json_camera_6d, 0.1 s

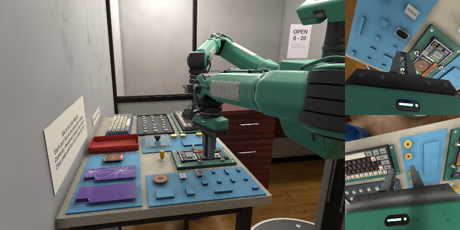R 107 -22 1025, 1 96 27, 15 27 -95, 36. L 111 118 728, 1 96 27, -51 -23 83, 11. Base. Camera 377, -1 -96 -27
{"right": {"position": [0.107, -0.022, 1.025], "rotation": [0.988, -0.053, 0.142, 0.151, 0.265, -0.952], "gripper": 0.036}, "left": {"position": [0.111, 0.118, 0.728], "rotation": [-0.858, 0.152, -0.491, -0.513, -0.228, 0.827], "gripper": 0.011}, "base": [0.000, 0.000, 0.000]}

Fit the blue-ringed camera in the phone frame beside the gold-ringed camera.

{"right": {"position": [0.107, -0.022, 1.026], "rotation": [0.988, -0.054, 0.142, 0.151, 0.265, -0.952], "gripper": 0.036}, "left": {"position": [0.089, 0.111, 0.752], "rotation": [-0.539, 0.238, -0.808, -0.842, -0.136, 0.521], "gripper": 0.009}, "base": [0.000, 0.000, 0.000]}
